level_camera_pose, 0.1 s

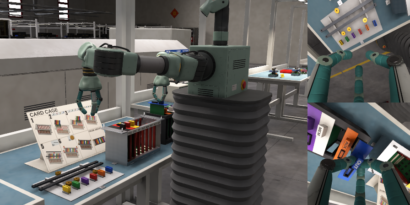R 50 371 1912, -1 100 0, -57 -1 -82, 7, tips 0 -15 145, 4 9 141, -5 9 142. L -256 312 1346, 0 100 0, 56 0 83, 34, tips 0 25 147, 21 -12 147, -22 -12 147. Base. Camera 627, 0 20 98, 100 -2 0
R512593728499600500443499418007t500500500i500500500m500500500 L436578587500600500556500583034t500500500i500500500m500500500 B500500500

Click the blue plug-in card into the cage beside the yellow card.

R512577728499600500443499418045t500539467i466475459m535475457
